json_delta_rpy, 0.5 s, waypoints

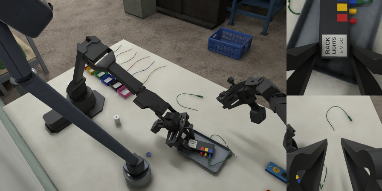R 384 -80 161, 9 68 -73, 99 -13 0, 22. L 225 -66 17, 22 -49 -85, -93 -37 -3, 44. Camera -201 -368 789, 44 58 -69, 72 -68 -11

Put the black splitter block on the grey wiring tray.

{"left": {"position": {"x": -6.8, "y": 13.6, "z": 68.1}, "rotation": {"roll": -1.1, "pitch": -0.4, "yaw": -0.1}, "grip": 0.82}}
